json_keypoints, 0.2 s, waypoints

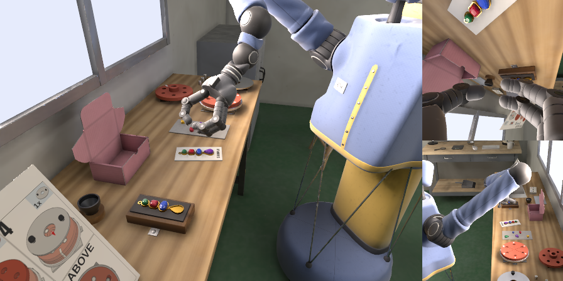R 740 35 969, 72 26 -64, -44 89 -13, 23, tips 0 -23 158, 15 22 160, -15 22 160. Base. Camera 912 733 1361, -27 -81 -52, -95 32 0
{"arm": {"points": [653.3, 3.3, 1045.9, 749.1, 15.6, 971.5, 730.4, 53.7, 966.1], "thumb": [0.0, -23.4, 158.5], "index": [15.2, 21.8, 159.8], "middle": [-15.2, 22.0, 159.8]}, "base": [0.0, 0.0, 0.000]}

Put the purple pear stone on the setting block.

{"arm": {"points": [632.1, -24.3, 1038.4, 731.0, -14.2, 967.8, 710.6, 22.5, 957.6], "thumb": [0.0, -23.6, 158.6], "index": [15.2, 22.1, 160.0], "middle": [-15.2, 22.3, 159.9]}}
